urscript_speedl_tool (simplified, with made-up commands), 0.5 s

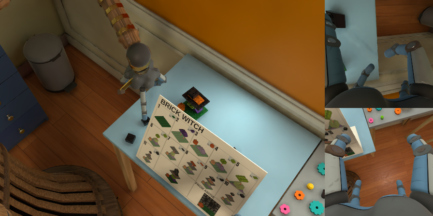R 169 961 94, 45 87 20, -15 29 -94, 195, tips 0 -110 179, 109 0 179, 0 109 179, -109 0 179. L -97 1126 776, 0 97 24, -100 0 -2, 48, tips 0 34 163, 143 0 160, 0 -33 163, -144 0 159. Base. Camera 1198, -2 86 51, 100 2 0

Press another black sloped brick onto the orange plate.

right: speedl(in_tool([0.000, 0.000, 0.000, 0.00, 0.00, 0.00]), a=5)
right: rq_move(0)
right: set_thumb([0.000, 0.000, 0.000])
right: set_index([0.000, 0.000, 0.000])
right: set_middle([0.000, 0.000, 0.000])
right: set_ring([0.000, 0.000, 0.000])
left: speedl(in_tool([0.010, -0.002, 0.036, 0.00, 0.00, 0.00]), a=5)
left: rq_move(193)
left: set_thumb([0.000, 0.000, 0.000])
left: set_index([0.000, 0.000, 0.000])
left: set_middle([0.000, 0.000, 0.000])
left: set_ring([0.000, 0.000, 0.000])
set_base([0.000, 0.000, 0.000])
